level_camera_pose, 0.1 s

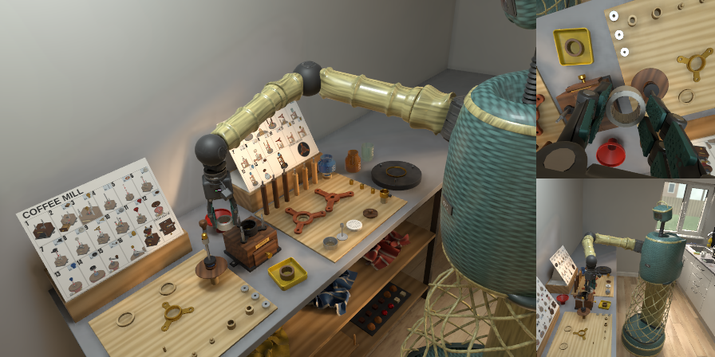R -212 710 954, -2 100 0, -98 -2 -18, 48. Base. Camera 968, -6 52 85, 99 11 0
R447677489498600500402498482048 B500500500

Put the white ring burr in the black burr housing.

R452678503499600501402499482043
